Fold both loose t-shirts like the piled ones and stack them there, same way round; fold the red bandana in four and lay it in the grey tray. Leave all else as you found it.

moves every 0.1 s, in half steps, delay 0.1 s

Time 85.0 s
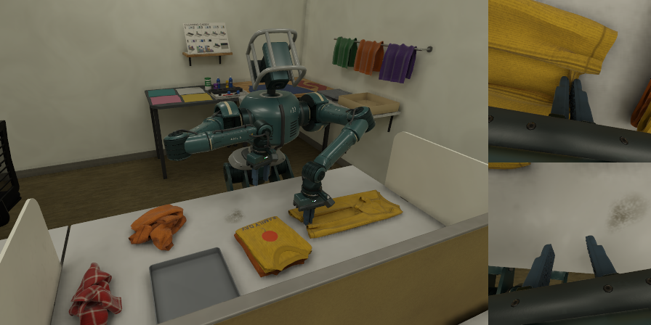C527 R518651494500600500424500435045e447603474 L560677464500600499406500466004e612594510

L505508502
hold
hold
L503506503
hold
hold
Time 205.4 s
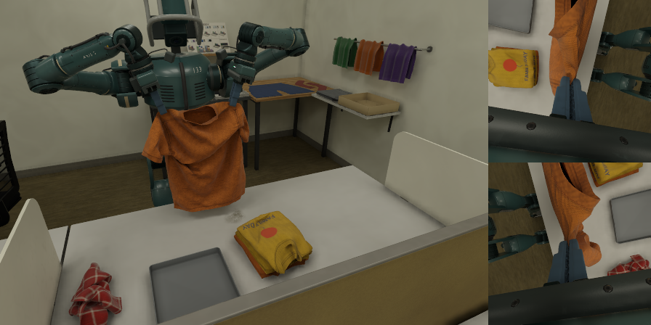C527 R442570462529595511535500406002e357544466 L492570481471595490465500594003e551529546

hold
hold
hold
hold
hold
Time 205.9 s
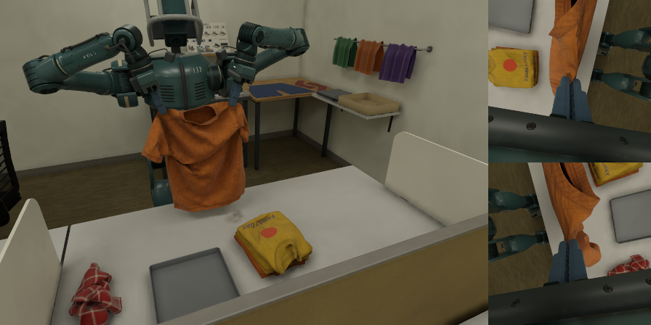C527 R442570462529595511535500406002e357544466 L492570481471595490465500594003e551529546

hold
hold
hold
hold
hold
R500496500500494500500 L500498500500506500500
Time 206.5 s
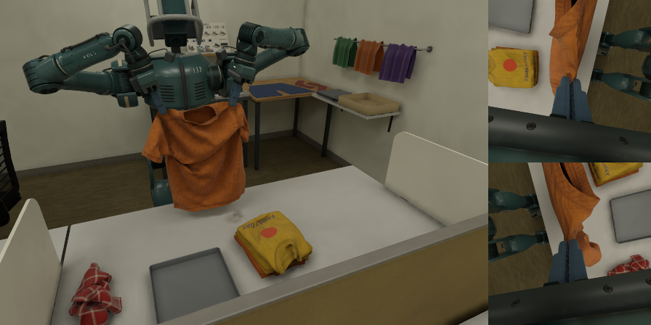C527 R442570462529595511535500406002e357544466 L492569481471595490465500594003e551529546

R497494499500490500500 L503494501500510500500
R497494499500486500500 L503492501500514500500
R497492499500482500500 L503492501500518500500
R497490499500478500500 L503492501500522500500
R497490499500478500500 L503490501500522500500
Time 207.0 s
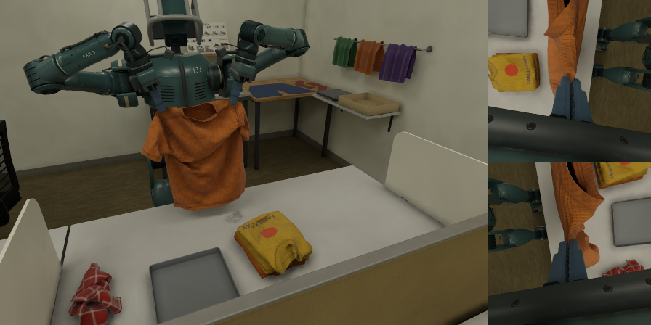C527 R441568461528595514546500411002e358544466 L492568481470595493477500597003e551529545

R497492499501480502500 L503490501500520500500
R497490499500480500500 L503490503500520500500
R497490499500480500500 L503492503500520500500
R497490499500480500500 L503492501500520500500
R496492500500482500500 L502492499500516500500
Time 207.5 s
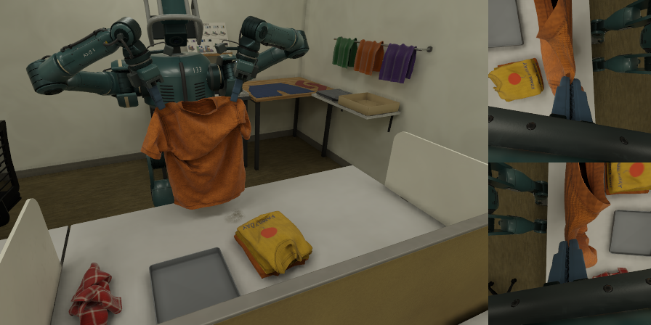C527 R441566461525595519560500420002e360544465 L493566481469595498493500600003e551530543

R497494499500488500500 L503494501500512500500
R497498499498494501500 L503496501500508500500
hold
L500500500500500500500
hold
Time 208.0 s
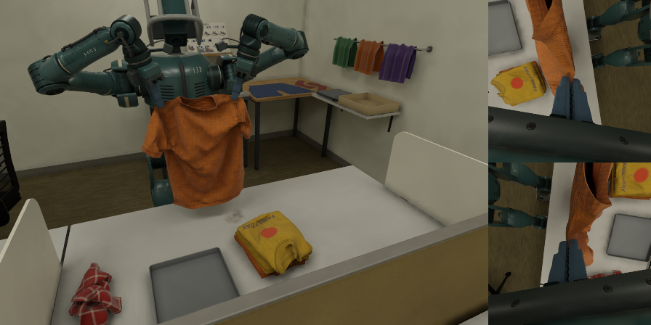C527 R440565461523595520568500426002e361544465 L494564481469595501503500600003e550531542

hold
hold
hold
hold
R506426484e527458508 L507426486e474468492
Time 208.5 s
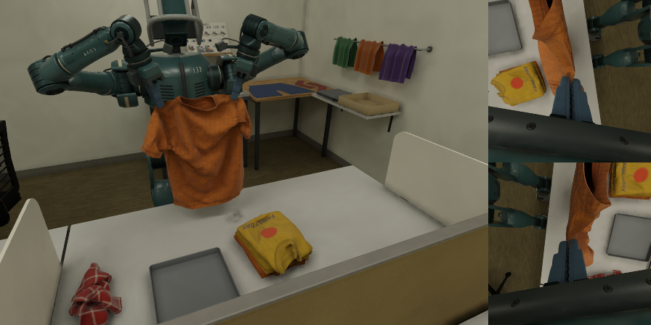C527 R440565461523595520567500426002e361544465 L493565481469595501503500600003e550531542

R510366474e550414519 L511366475e452444480
R506392484e539428520 L506392484
R501476497e508478508 L501476497
R496580511e465538491 L495580509
R490646522e442570487 L492646521
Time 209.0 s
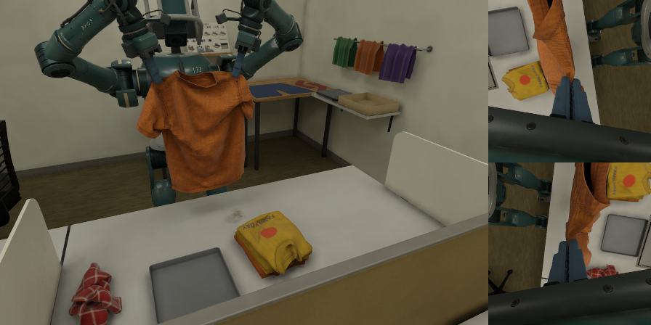C527 R441548458523595520568499426002e368533468 L495548478469595500503501600003e544523539

R491616519 L494616520
R496530506 L499530507
R503422488 L506422489
R509356476e558430512 L509356476e451442478
R508386483e548440514 L506386484
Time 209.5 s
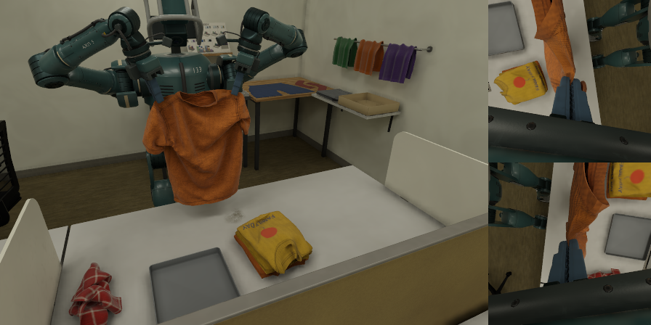C527 R441556459523595521567500426002e362540466 L494555479469595500503500600003e549529541

R501468497 L501468497
R494570511501500502500 L496570511
R490630522e446562487 L492630521e547548523
R491604519 L494602520
R495538509 L498538510
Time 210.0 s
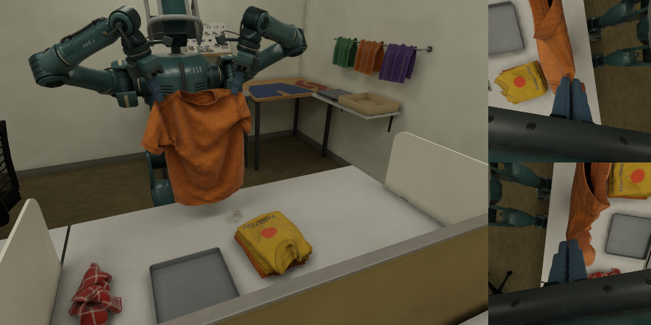C527 R441560460522595521567500426002e363539466 L494560480469595500503500600003e548528541

hold
hold
hold
hold
hold
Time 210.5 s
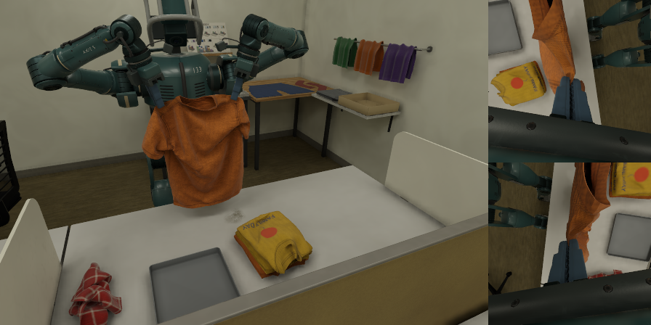C527 R440565461522595521567500426002e361541466 L494564481469595501503500600003e550530542

hold
hold
hold
hold
hold
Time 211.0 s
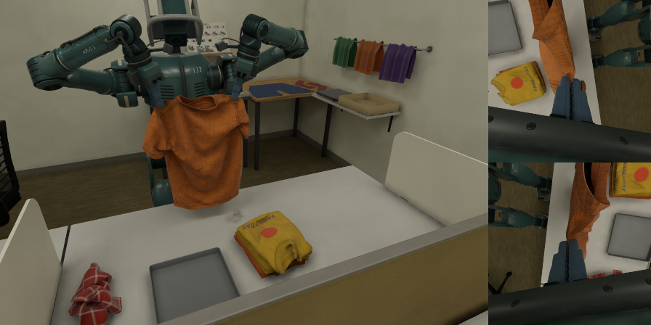C527 R440565461522595521567500426002e361541466 L494564481469595501503500600003e550530542

hold
hold
hold
hold
hold
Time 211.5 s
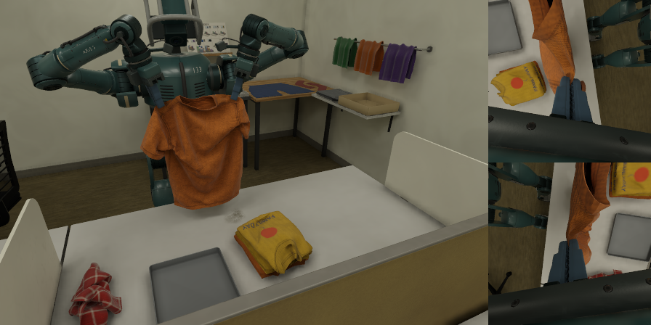C527 R440565461522595521567500426002e361541466 L494564481469595501503500600003e550530542

hold
hold
hold
hold
hold
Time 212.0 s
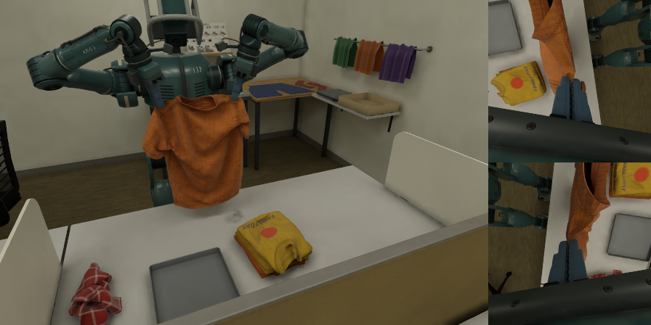C527 R440565461522595521567500426002e361541466 L494564481469595501503500600003e550530542

hold
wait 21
B500501500
B500503500
L501500502 B501505500
B501508500
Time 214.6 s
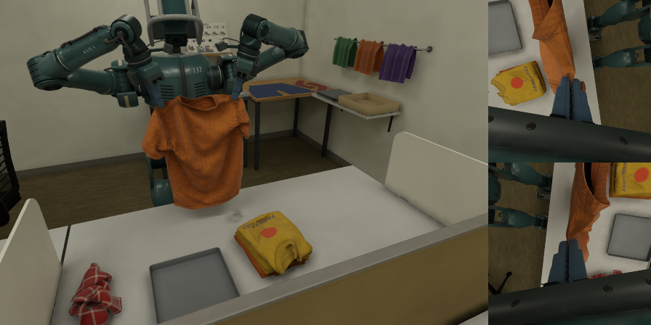C527 R440565461522595521567500426002e361541466 L494564481469595501503500600003e550530542

B502511500
B502514500
B502517500
B502520500
B503522501
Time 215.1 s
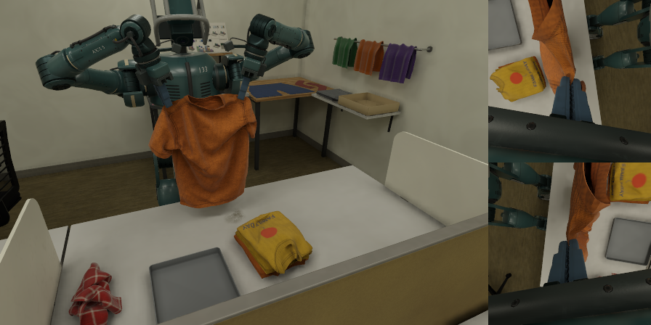C527 R447565462522595521567500426002e367541467 L500564483469595501503500600003e557530544

B503524501
B503526500
B504528500
B504531500
B504532501
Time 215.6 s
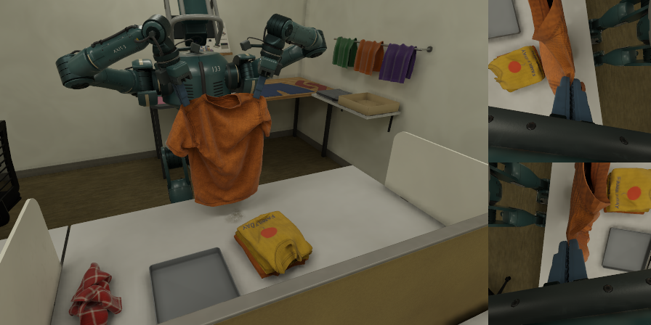C527 R460565466522595521568500426002e380541470 L513564486469595500503500600003e570530547

B504534500
B505535500
B505537500
B505538501
B505539501
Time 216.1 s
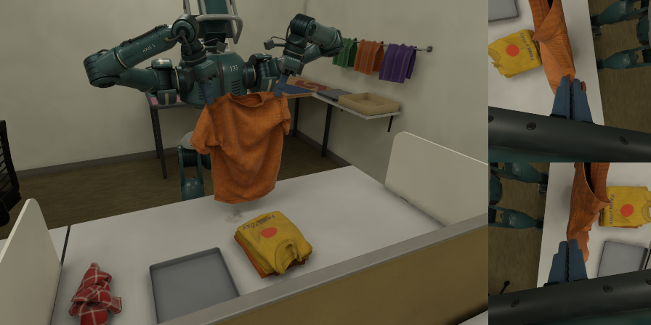C527 R478565470522595521568500426002e399541474 L531564490469595500502500600003e588530551

B505540501
B505540500
B505541500
L500500500 B505541500
B505540501
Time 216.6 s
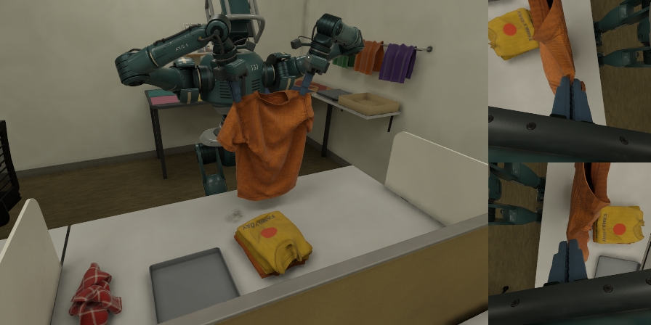C527 R499565475522595521568500426002e420541479 L552564495469595500502500600003e609530556

B506540501
B506540501
B505539500
B505538500
R498500501 B505537500
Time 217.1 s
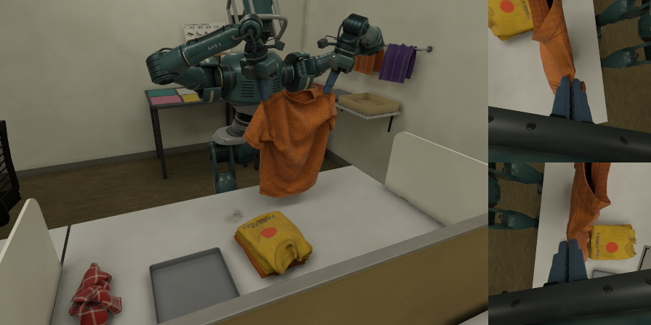C527 R521565479522595521568500427002e441541484 L574565500469595500502500600003e630530561

B505536501
B504535501
B504533500
B504531500
B504529500
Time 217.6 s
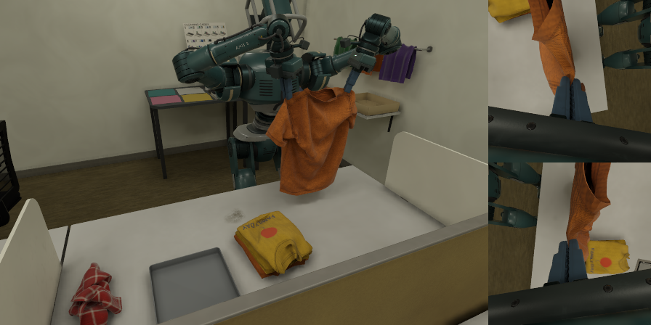C527 R540565484522595521568500427002e460541488 L593564505469595500502500600003e649530566

B503527500
B503525500
B503522501
B503519501
B502517500
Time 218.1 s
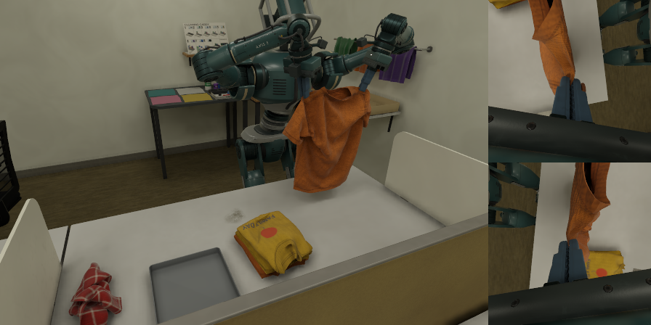C527 R552565487522595521568500427002e474541491 L605564508469595500502500600003e662530569

B502515500
B501512500
B501509500
B501506500
hold
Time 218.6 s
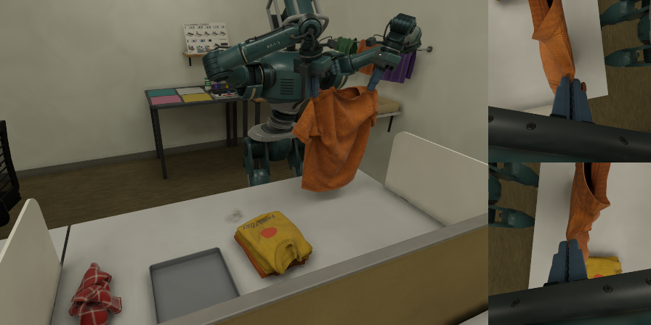C527 R561565489522595521568500427002e481541493 L614565510469595500502500600003e670530571

hold
hold
hold
hold
hold
hold
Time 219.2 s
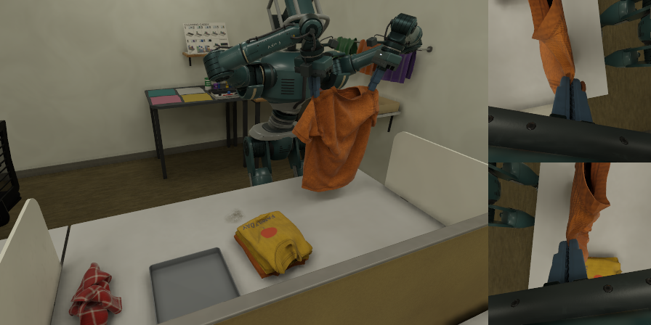C527 R561565489522595521568500427002e482541493 L614564510469595500502500600003e670530571

hold
hold
hold
R500500500
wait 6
R507498490497500499500 L507498490497500499500
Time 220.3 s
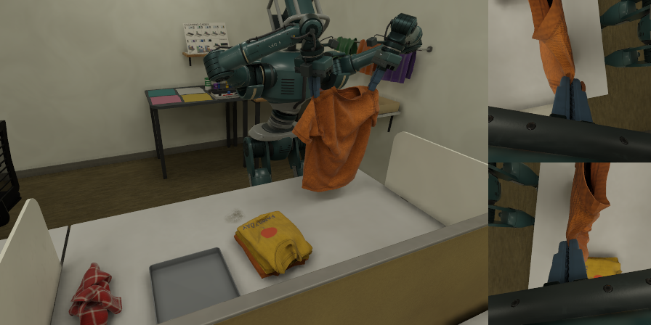C527 R561565489522595521568500427002e482541493 L614564510469595500502500600003e670530571

R514496478493500499500 L514498478494500496500
R522496466490502498500 L521496464491500495500
R525496458488502497500 L526496456489498494500
R527494453486502498500 L529496452488498492500
R527494453486502498500 L529496452488500492500
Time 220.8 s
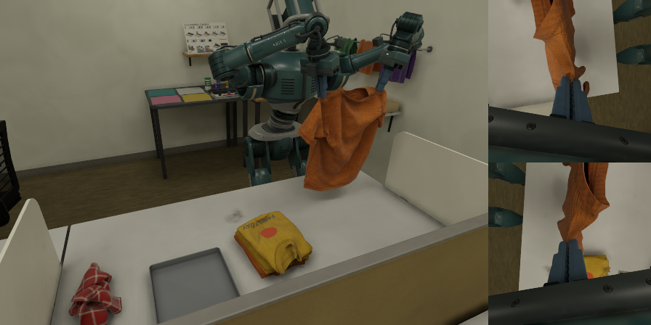C527 R565564483524596515567495426002e486541492 L618564503472596494501506600003e669530570

R528496455485502496500 L530496454488500492500
R528498455485502496500e522490499 L527498453488498492500
R528498455485500496500e522488501 L527498453486498493500
R527496453486502498500 L527498453486500493500
R527498453486502498500 L529498452488500492500e489496490
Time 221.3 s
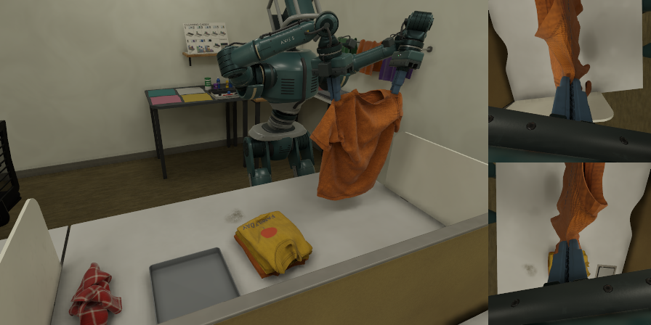C527 R574563469527596501566482427002e492538492 L627563489479596482501518598003e667530566

R525498454485502496500 L527498453488498492500
R525498454485502496500 L527498453486498493500
R525498454485502496500 L527498453486500493500
R527498453486502498500 L527498453488498492500
R527500453486502498500 L526500451488498492500
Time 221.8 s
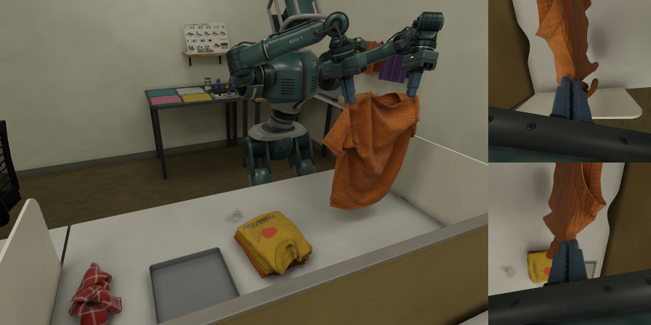C527 R581563457530595488564471429002e500538491 L634562477485595471502529596003e664530562

R527498453485502496500 L525500452488498492500
R526498451487502495500 L526500451488498492500
R528498446488502497500 L528500446488498492500
R529502443487502499500e544496507 L530502441489498494500
R532504440486502498500e547496508 L532504440489498494500
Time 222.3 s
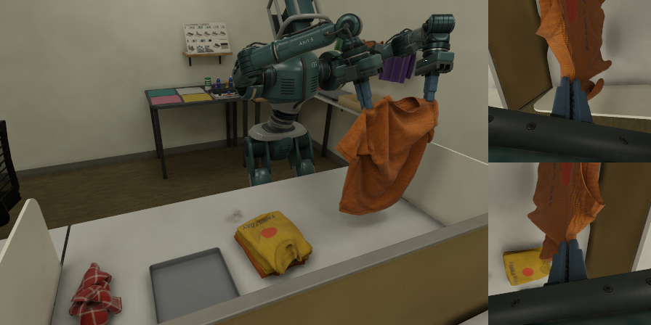C527 R587562445532592478562462431002e509538491 L640562464491592463502538593003e660532556

R531502438488504497500 L530506441489496494500
R530504441488504497500 L529506441489496494500
R528508444488504497500 L528508444489498494500
R526508449486502498500 L525508447488498492500
R524508455486502498500 L522510455488496492500
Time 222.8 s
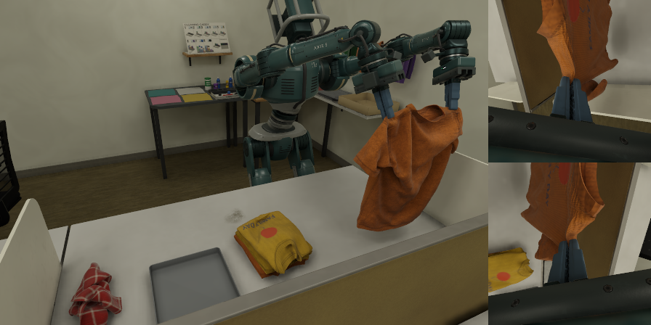C527 R596565428533588466559453434002e524539494 L649564447497588453502547588003e651536546

R518510466488504497500 L518512466489496494500
R511516475488504499500 L514514476489498494500
R505524487491502500500 L507522486
R502534495 L502534495497498497500
R499546498 L500548500
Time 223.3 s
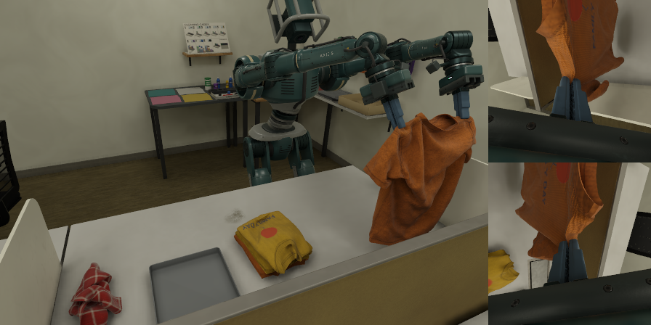C527 R599568421533584457557446438002e530543495 L652568440502584446502554584003e649539543

R500552500 L501552502
R500534500 L501534502
hold
R498500501499500498500
hold
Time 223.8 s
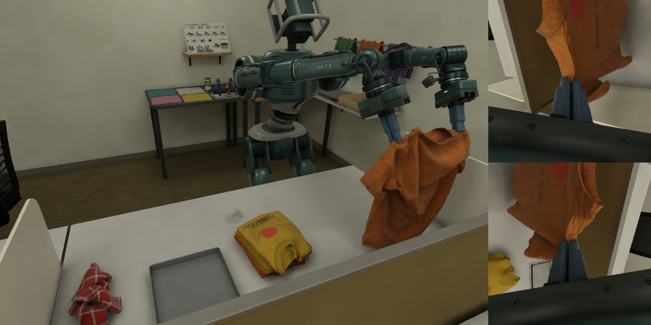C527 R599578421533584457556446438002e526547492 L653578440503584446502554584003e653543545

hold
hold
hold
hold
hold
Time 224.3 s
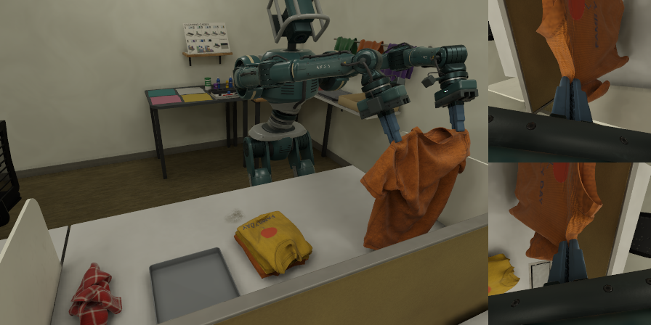C527 R599578421534584457556445438002e525547492 L653577441503584446502554584003e653543545

R493516503e484496494 L494516501
R485532506501500502500e469504490 L485532506e511502506
R470536511503500501500 L471538513503500501500e513500510
R460534518 L462532519e514496511
R454532520503500501500 L458530523503500501500
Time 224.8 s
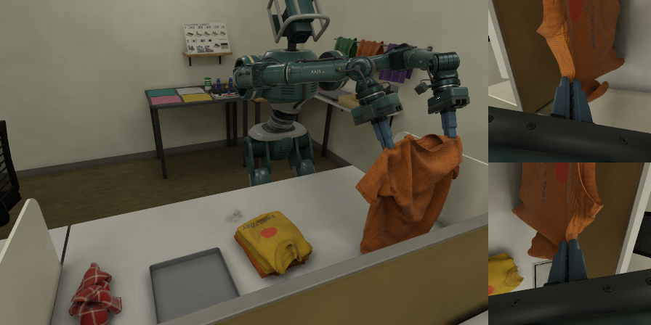C527 R595583422533584458556446438002e519548490 L648584442503584446502554584003e655543546

R458532523505500502500 L460530524503500501500
R460528524506502504500 L462528523504500500500
R461528526 L463528525505500502500
R462528528503500503500 L462526528507498501500
R465528529506500504500 L465526531
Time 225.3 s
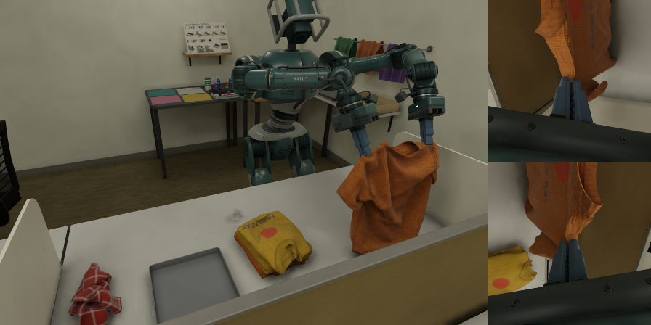C527 R584591429532586460557449435002e503551488 L638591449502586449501551586003e658542548

R470528531506500504500 L471528533504500500500
R476528535505500502500 L479528536505500502500
R479530536503500503500 L481528537507500501500
R479528538504500505500e473500503 L479528538
R480528539506500504500e473502503 L482530539504500500500
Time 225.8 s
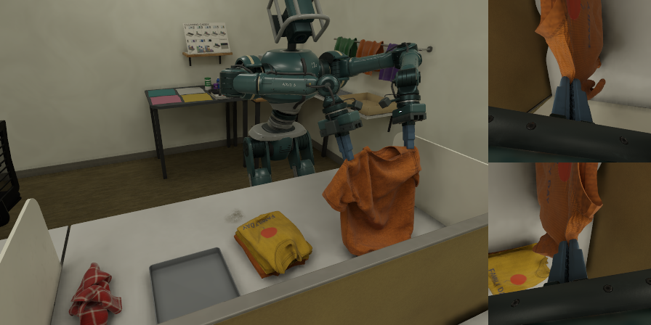C527 R577599438529588464558453433002e493553488 L630599458502589454500546589003e660542551

R480528539505500502500e473506503 L483530540506500499500
R481532541503500503500e477504503 L483530540507500501500
R481530541503500503500 L483528540
R483526540505500502500 L483528540504500500500
R482530539506500504500 L484530542506500499500
